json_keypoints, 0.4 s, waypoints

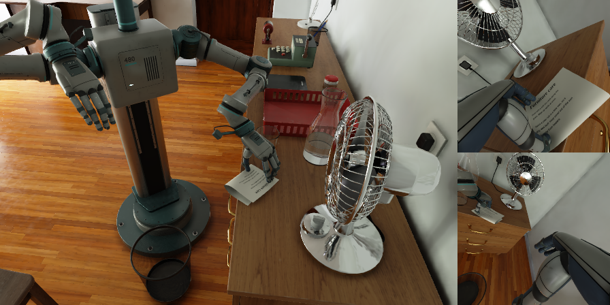R 417 -210 1034, 0 0 -100, 97 25 0, 93, tips 15 -10 122, 21 103 119, 4 105 123, -13 105 119, -28 102 98. L 600 172 780, 12 2 -99, -95 -30 -12, 69, tips 16 -5 122, 21 -89 123, 4 -89 123, -13 -89 119, -28 -90 104. Camera 1097 -268 1429, -63 41 -65, 54 84 1
{"right": {"points": [417.0, -209.9, 1153.8, 361.7, -223.6, 1034.0, 471.3, -195.8, 1033.6], "thumb": [14.9, -9.8, 122.0], "index": [21.3, 103.4, 119.1], "middle": [4.0, 105.1, 122.9], "ring": [-12.5, 105.4, 119.5], "little": [-28.4, 101.5, 98.4]}, "left": {"points": [585.6, 168.9, 899.0, 558.1, 158.3, 774.5, 641.8, 184.9, 785.2], "thumb": [15.9, -5.3, 121.8], "index": [21.3, -88.9, 122.8], "middle": [4.3, -88.7, 122.7], "ring": [-12.5, -89.2, 119.0], "little": [-27.6, -90.0, 103.9]}}

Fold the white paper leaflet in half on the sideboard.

{"right": {"points": [417.8, -209.5, 1153.7, 362.4, -223.3, 1033.9, 472.1, -195.5, 1033.4]}, "left": {"points": [596.1, 177.2, 895.9, 569.2, 167.1, 771.3, 652.7, 193.7, 782.4], "thumb": [14.7, -6.2, 121.9], "index": [21.2, -88.9, 123.0], "middle": [4.3, -88.9, 122.7], "ring": [-12.5, -89.4, 119.0], "little": [-27.7, -89.7, 104.1]}}
